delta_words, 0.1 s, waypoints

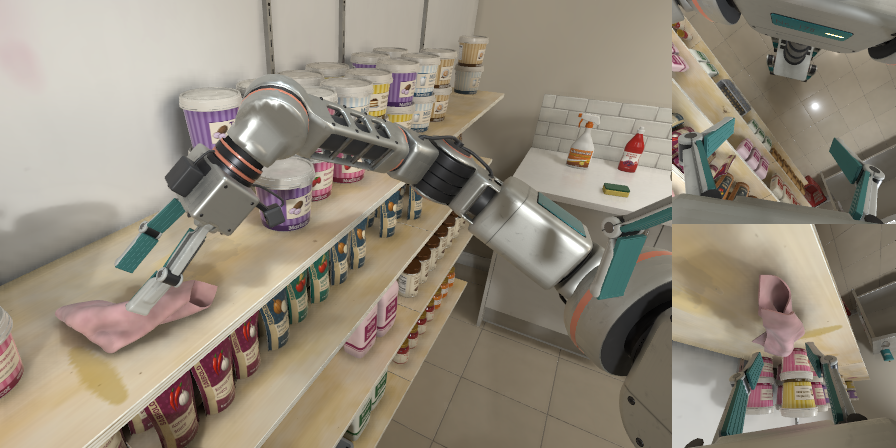R -245 319 421, -66 69 -30, 51 13 -85, 72. L 245 224 200, 0 100 0, 23 0 -97, 144. Camera 1713, 0 49 87, 100 -1 0

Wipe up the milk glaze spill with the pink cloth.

R right 24 up 30 away 8 tipaway 0 L right 0
